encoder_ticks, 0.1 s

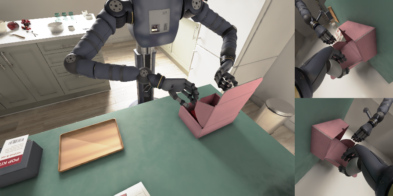R joints 51 50 -73 115 9 -16 -34, 576 -68 1009, 97 18 -18, -21 97 -12, 25, tips 15 27 124, 21 67 125, 4 66 125, -12 67 122, -27 70 109. L joints 28 60 -47 119 38 -13 -67, 564 167 1009, 98 -9 -18, 11 99 12, 25, tips 15 -26 125, 21 -67 125, 4 -67 125, -12 -68 121, -28 -70 109. Torso joints 734. Base. Camera 877 -373 1419, -67 26 -70, 37 93 0
2629,2619,1212,3355,2149,1862,1658,25,15,27,124,21,67,125,4,66,125,-12,67,122,-27,70,109,2362,2726,1512,3399,2476,1895,1283,25,15,-26,125,21,-67,125,4,-67,125,-12,-68,121,-28,-70,109,734,0,0,2048

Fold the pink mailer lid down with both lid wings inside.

2642,2611,1204,3337,2158,1870,1656,24,15,27,124,21,67,125,4,67,125,-12,67,122,-27,69,109,2398,2728,1476,3378,2500,1912,1270,25,15,-26,125,21,-66,125,4,-67,126,-12,-68,121,-28,-69,109,734,0,0,2048
